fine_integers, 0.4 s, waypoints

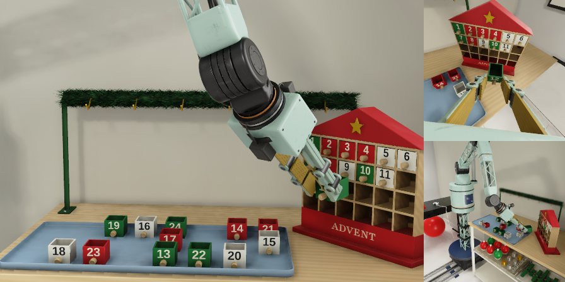R 955 -113 174, 50 55 -67, 73 -68 -1, 43. Base. Camera 796 -1362 448, -4 99 -15, 100 4 1
95482,-11280,17407,-23879,-10316,-10474,4281,0,0,0

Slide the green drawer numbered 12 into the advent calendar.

106877,-10047,17800,-24491,-9251,-11178,3313,-3,-16,0
